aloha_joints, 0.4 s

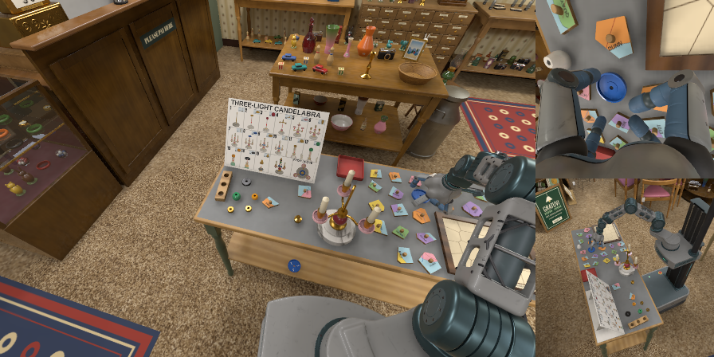R joints 68 -42 53 80 -5 30 -146, 620 -365 46, 29 -5 -95, -52 83 -21, 66, tips 0 -64 157, 21 0 125, 0 21 124, -64 0 158. Torso joints 581. Base. Head 8 50. Camera 16 173 789, 64 9 -77, 14 -99 0
[1.191, -0.740, 0.919, 1.395, -0.092, 0.532, -2.553, 0.41, 0.000, -0.064, 0.157, 0.021, 0.000, 0.125, 0.000, 0.021, 0.124, -0.064, 0.000, 0.158, 0.581, 0.000, 0.000, 0.000, 0.141, 0.873]

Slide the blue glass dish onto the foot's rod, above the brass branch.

[1.194, -0.737, 0.929, 1.392, -0.091, 0.519, -2.558, 0.41, 0.000, -0.063, 0.157, 0.021, 0.000, 0.125, 0.000, 0.021, 0.125, -0.064, 0.000, 0.157, 0.581, 0.000, 0.000, 0.000, 0.139, 0.873]
